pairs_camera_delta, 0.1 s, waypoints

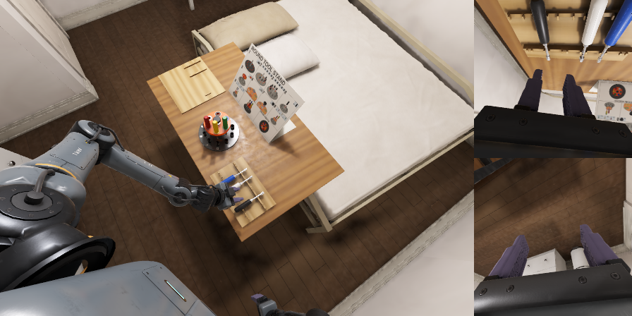R 77 528 699, -24 41 88, 27 90 -35, 80. L 4 155 865, 58 9 81, -34 -88 34, 34. Base. Camera 1014, 0 -36 -93

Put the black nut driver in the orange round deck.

R: position x=+1 y=-1 z=-1 rotation rx=-0.6 ry=+0.1 rz=+0.3 | L: position x=+8 y=+52 z=+25 rotation rx=+3.9 ry=+4.0 rz=-11.6 | base forward=+0 left=+0 turn_left=+0.0
